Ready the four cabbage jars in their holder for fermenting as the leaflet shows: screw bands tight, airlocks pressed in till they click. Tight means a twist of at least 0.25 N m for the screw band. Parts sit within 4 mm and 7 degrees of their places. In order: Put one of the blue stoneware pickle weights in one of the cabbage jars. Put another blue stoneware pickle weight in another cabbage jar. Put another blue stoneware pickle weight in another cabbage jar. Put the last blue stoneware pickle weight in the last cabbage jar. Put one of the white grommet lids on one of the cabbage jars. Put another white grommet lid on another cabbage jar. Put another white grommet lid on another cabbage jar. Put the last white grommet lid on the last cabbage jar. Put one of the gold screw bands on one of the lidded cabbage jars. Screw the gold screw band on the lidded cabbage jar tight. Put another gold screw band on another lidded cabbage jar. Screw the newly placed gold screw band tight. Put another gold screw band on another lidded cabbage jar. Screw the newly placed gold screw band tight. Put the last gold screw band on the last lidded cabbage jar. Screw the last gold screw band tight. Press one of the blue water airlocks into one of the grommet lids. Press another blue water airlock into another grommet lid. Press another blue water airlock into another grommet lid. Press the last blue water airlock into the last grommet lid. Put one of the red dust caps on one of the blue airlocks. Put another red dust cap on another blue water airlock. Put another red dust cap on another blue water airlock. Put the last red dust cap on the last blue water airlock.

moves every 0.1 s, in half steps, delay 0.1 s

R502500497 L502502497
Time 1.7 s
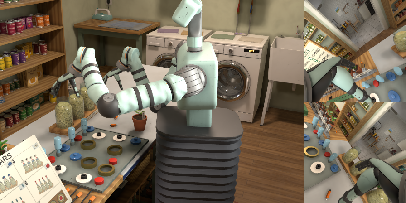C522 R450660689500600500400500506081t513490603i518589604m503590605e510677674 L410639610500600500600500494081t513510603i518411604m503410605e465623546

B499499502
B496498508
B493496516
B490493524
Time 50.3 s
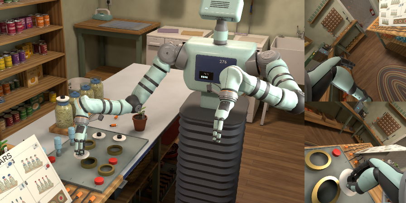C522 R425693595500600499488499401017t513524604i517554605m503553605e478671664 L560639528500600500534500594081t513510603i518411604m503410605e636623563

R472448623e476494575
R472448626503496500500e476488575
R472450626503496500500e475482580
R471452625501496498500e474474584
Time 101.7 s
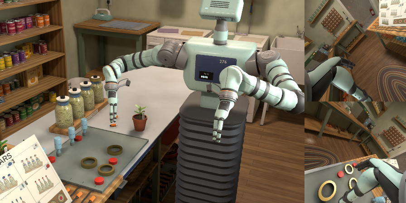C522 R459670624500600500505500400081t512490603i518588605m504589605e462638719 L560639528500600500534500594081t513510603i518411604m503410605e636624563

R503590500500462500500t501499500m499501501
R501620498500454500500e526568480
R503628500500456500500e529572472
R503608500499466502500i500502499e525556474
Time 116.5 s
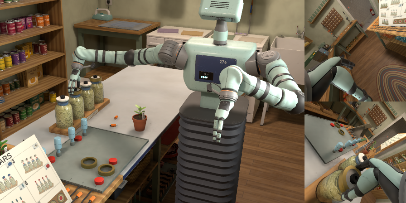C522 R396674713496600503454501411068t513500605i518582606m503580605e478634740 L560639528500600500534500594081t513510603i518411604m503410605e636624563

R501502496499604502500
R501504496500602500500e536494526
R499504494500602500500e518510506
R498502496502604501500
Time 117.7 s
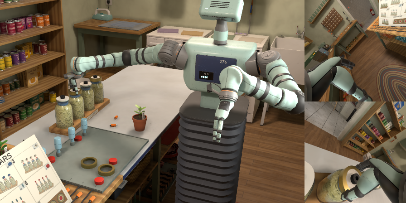C522 R395674712504600501467500594068t512500605i518582606m503580605e465630728 L560639528500600500534500594081t513510603i518411604m503410605e636624563

R500502500501544498500t501508501i500497501m500497500
R500500500t501500500i500501500m500499500
R501498498498488499500t500499500m500501500
R501496498500462500500t501499500i500501500m500502500
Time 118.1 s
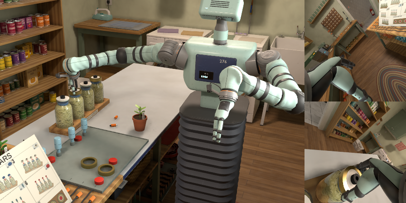C522 R395674712505600501482500598071t512499605i518583606m503581605e462627725 L560639528500600500534500594081t513510603i518411604m503410605e636624563

R502496497500436500500t500498500i500501500m500503500
R505498497500410500500t500498500m500503500
R506498499500394500500t500493499i500503499m500508500
R506500499500390500500t500493499i500504499
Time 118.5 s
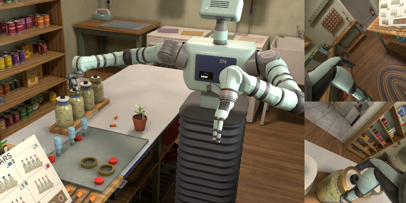C522 R395673712504600504427500568076t513495604i518584606m503585605e473632736 L560639528500600500534500594081t513510603i518411604m503410605e636624563

R504502498499390502500i500505499m501505500
R504502498499388502500
R503500500498388499500t500499500
R503500500497390500500
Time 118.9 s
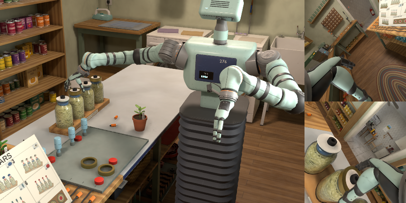C522 R396673712500600506400501490081t513490603i518587605m504590605e484633745 L560639528500600500534500594081t513510603i518411604m503410605e636624563

R503502502497390500500
R502502501497390500500e478516480
R501502498497402500500t500506501i500495500m500494500
R501506496497424500500t500512501i500489500m500489500
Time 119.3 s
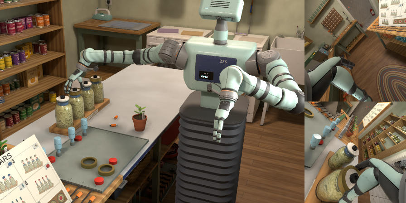C522 R396674713495600503443500418081t513491604i518585606m504587605e482635742 L560639528500600500534500594081t513510603i518411604m503410605e636624563

R501506496497452500500t500512501m500488500
R501502498500480500500t500501501i500502499m500502500
Rt500506502i500502500m500505500
R501500498500500500500t499504501i500500502m500504501
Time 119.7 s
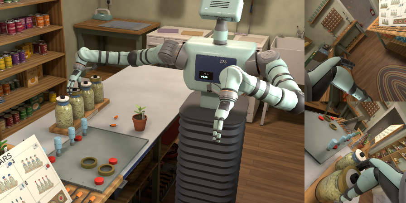C522 R396674713495600502456500410075t513496605i518583605m504584606e478635739 L560639528500600500534500594081t513510603i518411604m503410605e636624563

Rt500511501i500493501m500496500
Rt500511501i500492501
R502504497500510500500t500512501m500495500
R501506496500528500500t500511501i500493501m500497500
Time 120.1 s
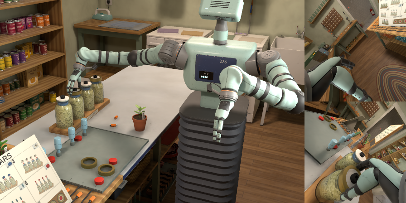C522 R396674713495600502453499412068t513500606i518580606m504581606e479635740 L560639528500600500534500594081t513510603i518411604m503410605e636624563

R500510497501554498500t500512501i499492501m500497500
R500518497501582498500t501514501i499491501e539498528
R501518496500588500500t501515501i499490501m500497500e534496524
R500512497499574502500t501517500i499489501m500496500e519494515
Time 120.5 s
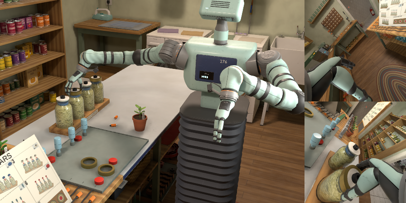C522 R396676712497600505415500447068t512500605i518580606m503581606e485634745 L561639528500600500534500594081t513510603i518411604m503410605e636624563

R498510499500562500500e508496506
R498510499500560500500t503519500i499488501m500495500e497496500
R498510499500558500500e491498495
R498510499500558500500t503521500i499486501m500495500e486506489
